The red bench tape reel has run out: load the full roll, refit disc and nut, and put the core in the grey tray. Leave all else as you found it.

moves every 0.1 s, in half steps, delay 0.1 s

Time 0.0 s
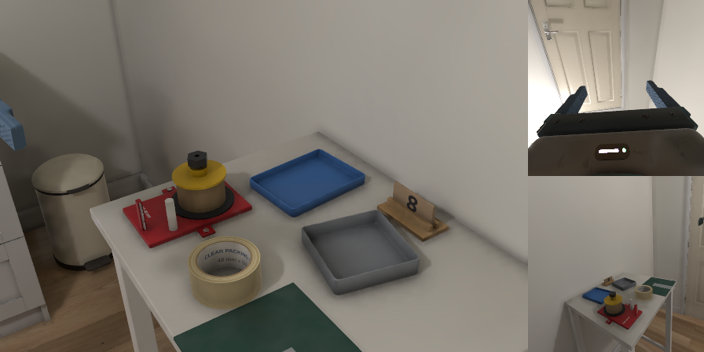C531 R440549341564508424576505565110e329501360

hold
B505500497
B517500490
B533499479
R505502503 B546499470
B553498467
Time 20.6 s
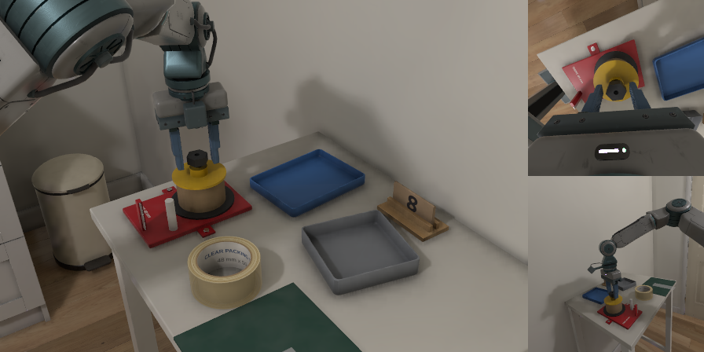C531 R470626468500600500600500495048e452535388

R500500500500610500500e471472521
R498500500500610500500
R498500500500610500500e471472521
R500498500500612500500
R500500500500612500500
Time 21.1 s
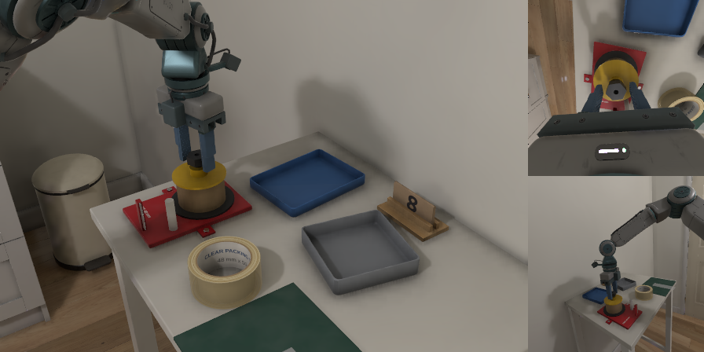C531 R470626468500600500545500411048e444527394

R500500500500610500500e471480523
R500498500498610500500
R502498500500610500500
R500500500500610498500e473484521
R498500500500610500500
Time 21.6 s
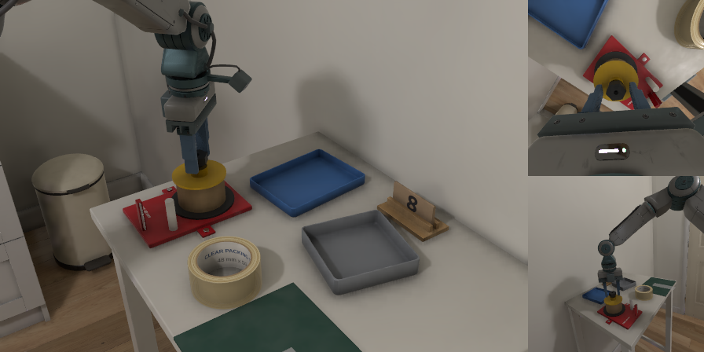C531 R470625468500600500446500416048e435521401

R500500500500612500500
R500500500500612500500e475488524
R500498500498610500500
R500500498498602500500
R500500500500590498500e481494515
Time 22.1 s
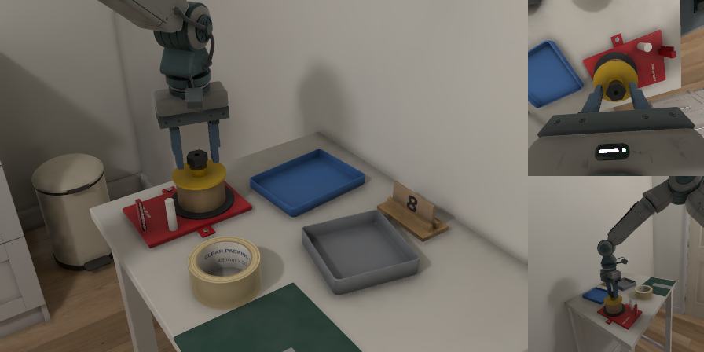C531 R470625468500600499400500492048e428518407

R500500500500560498500
R500500498500524500500
hold
R500500500500500500500
hold
R500500500500500500475
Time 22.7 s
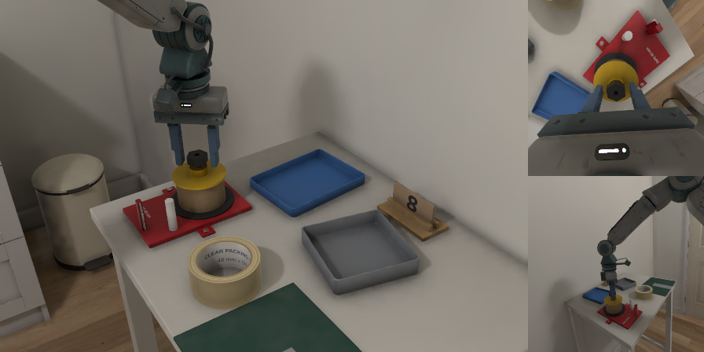C531 R470625468500600500402500519048e427518408

hold
hold
hold
R500500500500498500500
R500500500500474500500
R500500500500440500490
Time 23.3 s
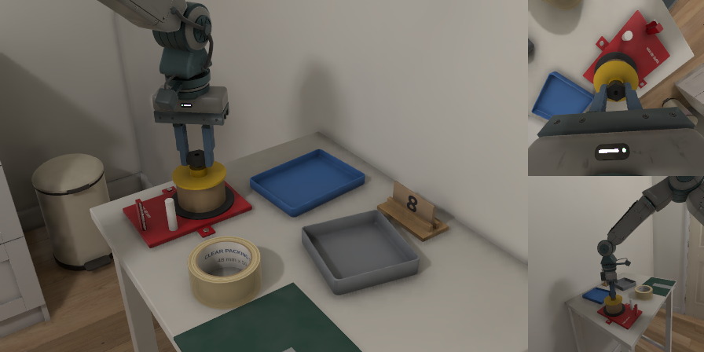C531 R470625468500600500401500516031e427518408

R500500500500414500500
R500500500500398500500e525508476
R498500500500390502500
R498500500500390502500
R498500500500390502500e527514475
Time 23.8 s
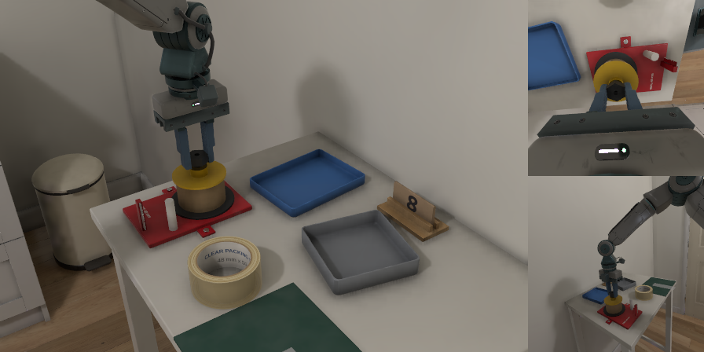C531 R470625468501600500425500434031e433520403

R498500500500388502500
R498500500500388502500
R498500500500390502500e534520474
R498500500500390502500
R498500500500388502500
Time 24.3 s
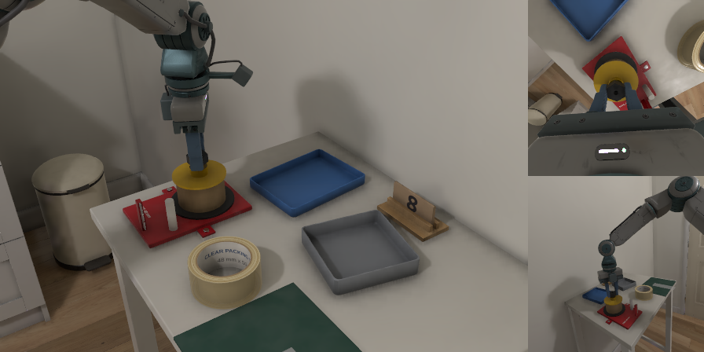C531 R470625468501600500519500402031e441525396

R498500500500388502500e533528476
R498500500498390502500
R498500498498390502500e535532478
R498500498498388502500
R498500498498388502500
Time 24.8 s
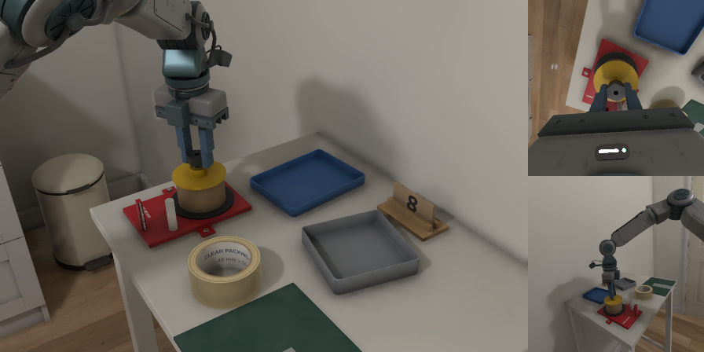C531 R470625468500600500595500467031e450532389

R498500498498390500500e530536482
R498500498498390500500
R498500498498388500500
R500500498498388500500e527538485
R500500498498390500500
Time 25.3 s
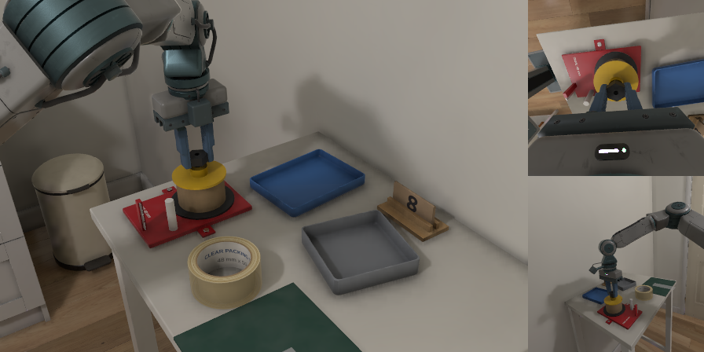C531 R469625468500600500575500566031e458542385

R500500498500390500500
R500500498500390500500e522538490
R500500500498396500500
R500500500500408500500
R500500500500440500500e513522496
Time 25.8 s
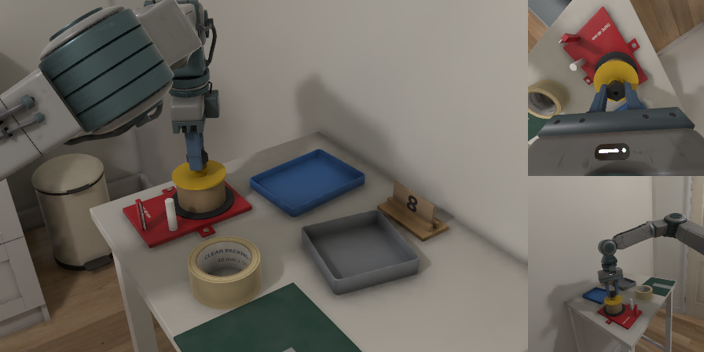C531 R469625468500600500478500597030e463551382

R500500500500476500500
hold
hold
R500500500500500500518
hold
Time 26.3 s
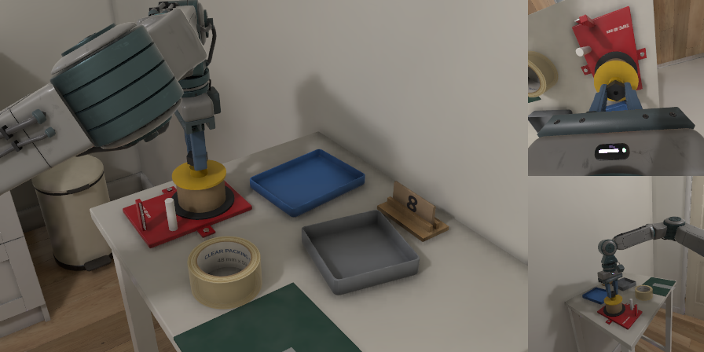C531 R469625468500600500467500594047e464552382

hold
hold
R500500500500510500500
R500500500500542500500
R500500500500574500500
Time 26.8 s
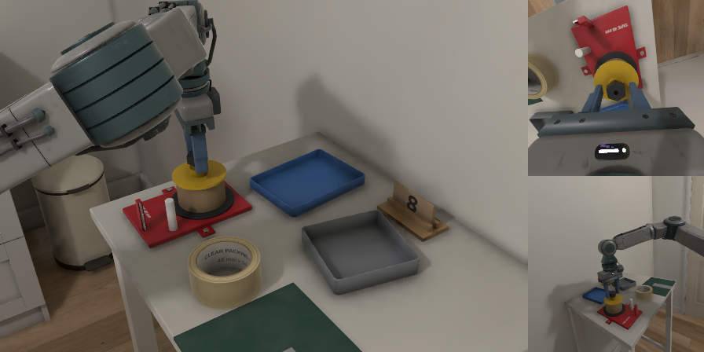C531 R469626468500600500480500598048e463551382

R500500500500596500500e484472507
R500500500500606500500
R500500500500610500500e478466510
R498498500500612500500
R500498500500612500500e475464513
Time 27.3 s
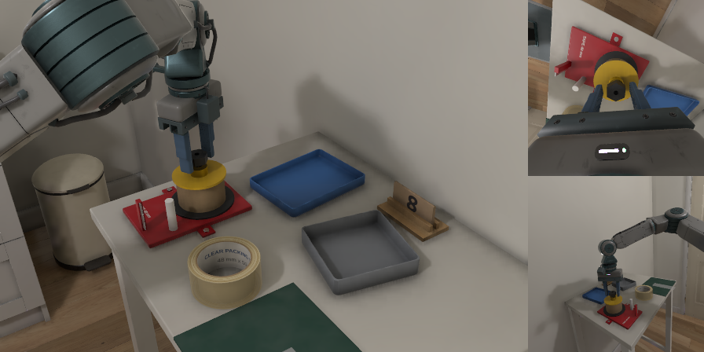C531 R469625468500600500578500563048e457542385

R500498500500610500500
R500500500500610500500e474466517
R500500500500610500500
R500500500500612500500e472468519
R500498500498612500500
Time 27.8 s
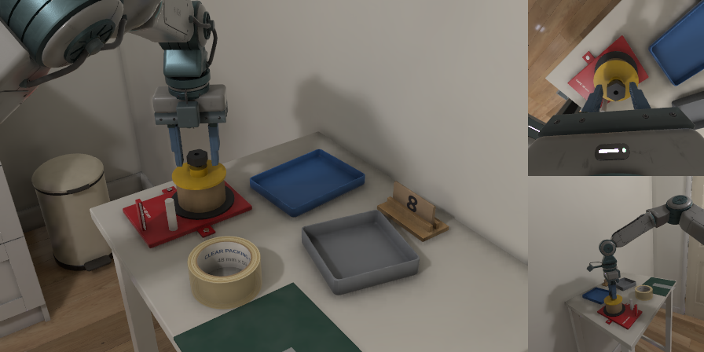C531 R470625468500600500593500464048e450532390

R500498500498610500500e469472520
R500500500500610498500
R498500500500610500500
R498498500500610500500e471478521
R500500500500612500500
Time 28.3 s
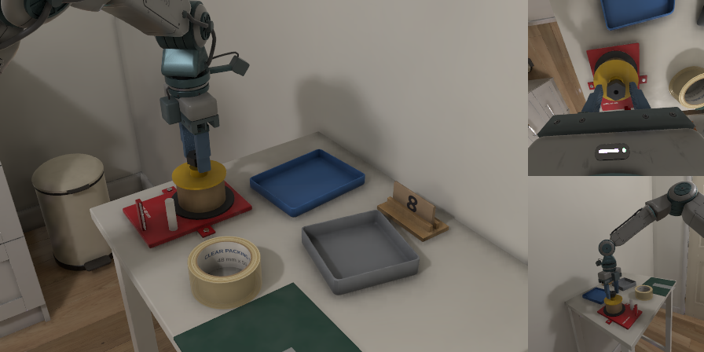C531 R469625468500600500516500401048e441525396

R500500498500612500500
R500500500500610498500e473482523
R500500500500610498500
R502500500500610500500
R500498500500610500500e475488524
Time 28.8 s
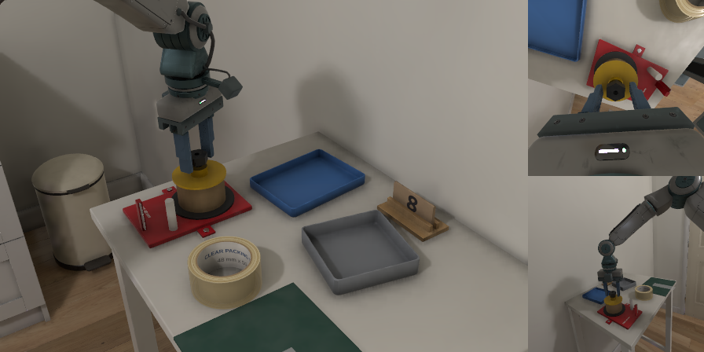C531 R470625468500600500430500429048e433520402

R500498502500612500500
R500500500500608500500
R500500500498596500500e480494518
R500500500498578500500
R500500498500542500500
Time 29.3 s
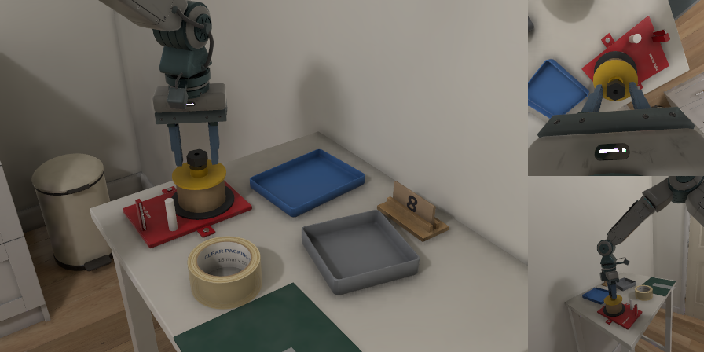C531 R470625468500600500401500513048e428518408

R500500500500512500500
hold
R500500500
R498500500500500500475
hold
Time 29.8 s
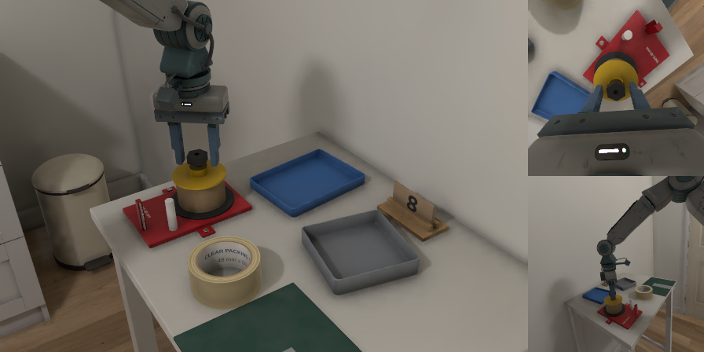C531 R470625468500600500402500519040e427518408

R500500500
hold
R500500500500488500500
R500500500500458500500
R500500500500426500490
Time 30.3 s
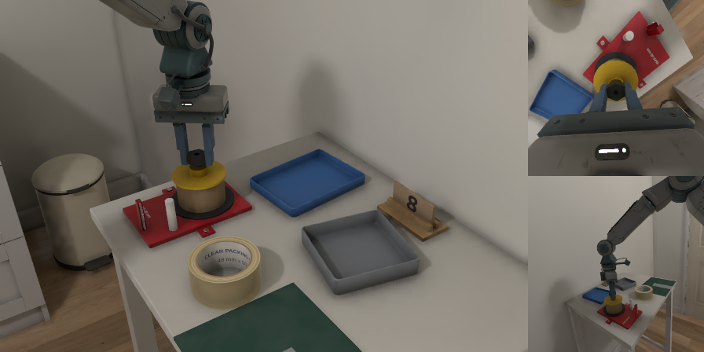C531 R470625468500600499400500498031e428518408

R500500500502404500500e523508476
R498500500502394500500
R498500500502390500500
R498500500500388502500e530514473
R498500500500388502500
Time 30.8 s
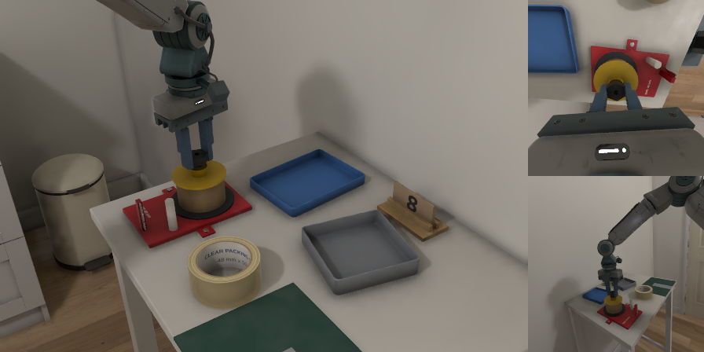C531 R470625468501600499440500420030e434521402

R498500500502390502500
R498500500500390502500e532518474
R498500500500388502500
R498500500500388502500
R498500500500390502500e536526474
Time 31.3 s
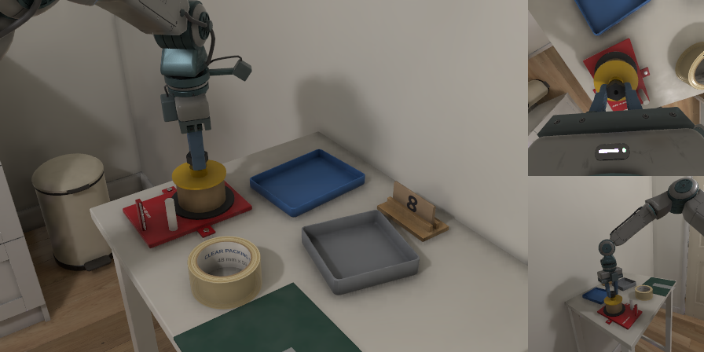C531 R470625468501600500539500408030e442525395

R498500500500390502500
R498500500498388502500
R498500500498388502500e533534478
R498500500498390502500
R498500498498390502500
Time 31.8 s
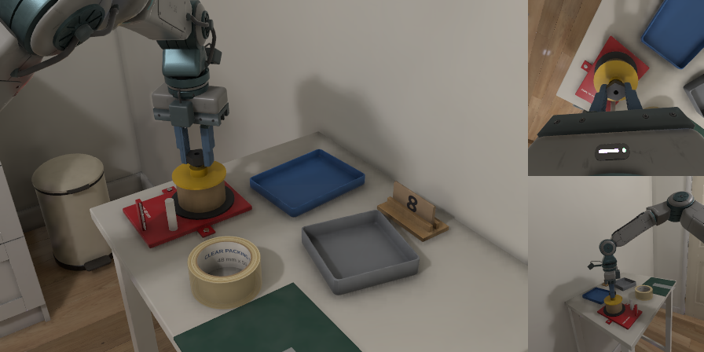C531 R470625468500600501599500488030e451533389

R498500498498388502500e532538482
R498500498498388500500
R498500498498390500500e529538485
R498500498498390500500
R498500500498388500500
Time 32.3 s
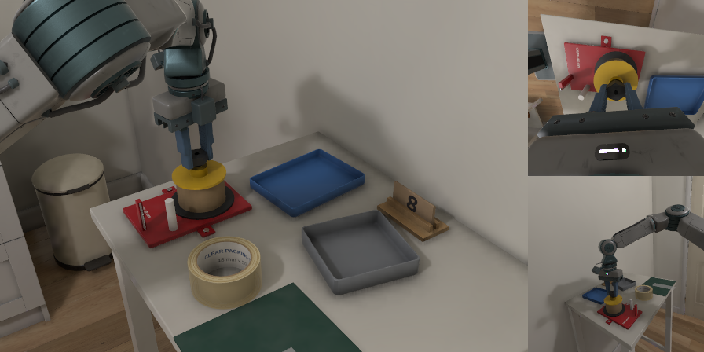C531 R469625468500600500560500580030e458543384

R498500500498388500500e522538490
R498500498498392500500
R498500498498402500500
R498500498500422500500e515528495
R498500498500458500500
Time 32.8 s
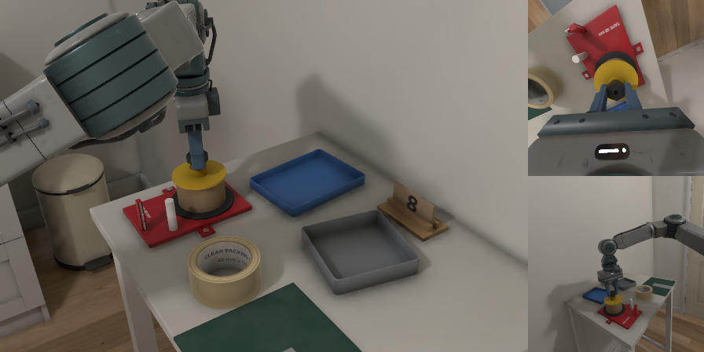C531 R469625468500600500472500596030e464552382

hold
hold
R498500498498500500518
hold
R500500500500502500500
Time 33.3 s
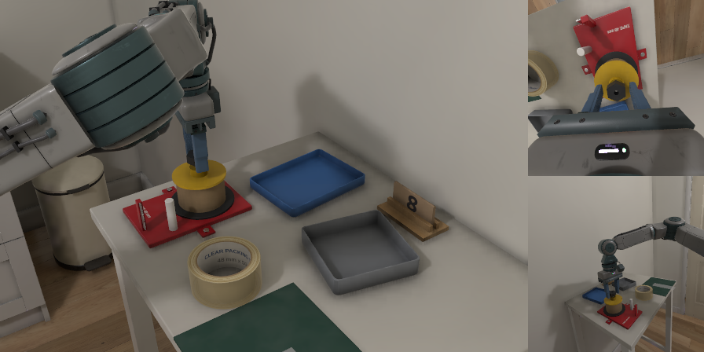C531 R469625468500600499466501594048e464552382

R500502500500526500500
R500500500500560500500
R500500502500588500500e485474505
R500500500500604500500
R500500500500610500500e480466508
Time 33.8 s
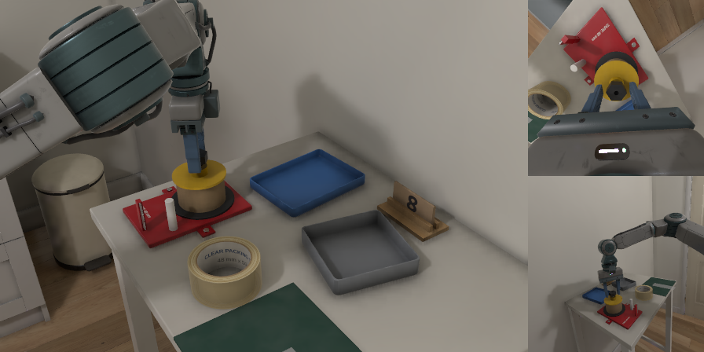C531 R469625468500600500526501597048e461547383

R498498500500610498500
R498500500500610498500e477464514
R500500500500610500500
R502500500500612500500
R500498500500612500500e472466517
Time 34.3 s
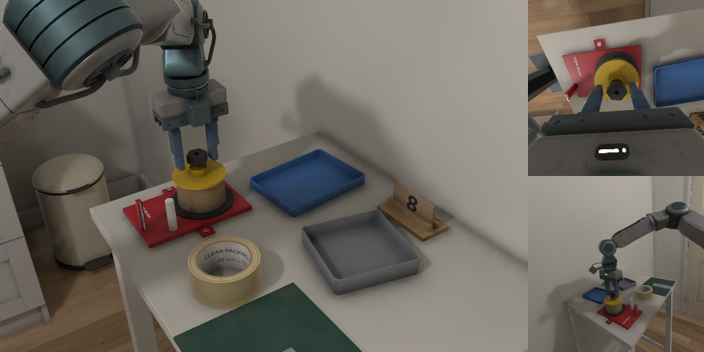C531 R469625468500600500599500516048e454537387

R498498500500610500500
R500500500500610500500
R500500502500612500500e471472521
R500498502500612500500
R502500498500610498500
